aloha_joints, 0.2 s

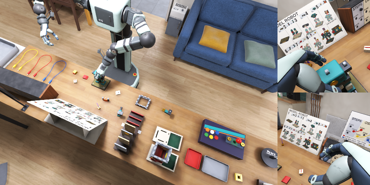R joints 156 1 -40 126 -61 -6 0, 451 -217 319, -1 58 -82, 100 0 -1, 45, tips 13 10 104, 20 68 105, 5 68 105, -8 34 55. L joints 112 42 53 128 36 34 -9, 463 98 150, 2 -37 -93, -100 -3 -1, 65, tips 12 -1 105, 20 -78 106, 5 -79 105, -8 -33 55. Torso joints 770. Base. Camera 965 581 1154, -43 -13 -89, -40 92 6
[1.960, 0.737, 0.923, 2.235, 0.632, 0.595, -0.159, 0.80, 0.012, -0.001, 0.105, 0.020, -0.078, 0.106, 0.005, -0.079, 0.105, -0.008, -0.033, 0.055, 2.725, 0.015, -0.695, 2.200, -1.064, -0.103, 0.004, 0.56, 0.013, 0.010, 0.104, 0.020, 0.068, 0.105, 0.005, 0.068, 0.105, -0.008, 0.034, 0.055, 0.770, 0.000, 0.000, 0.000]

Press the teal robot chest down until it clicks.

[1.964, 0.739, 0.923, 2.236, 0.634, 0.592, -0.157, 0.80, 0.012, -0.001, 0.105, 0.020, -0.077, 0.106, 0.005, -0.078, 0.105, -0.008, -0.034, 0.054, 2.725, 0.015, -0.695, 2.200, -1.064, -0.103, 0.004, 0.56, 0.013, 0.010, 0.104, 0.020, 0.068, 0.105, 0.005, 0.067, 0.105, -0.008, 0.034, 0.055, 0.770, 0.000, 0.000, 0.000]
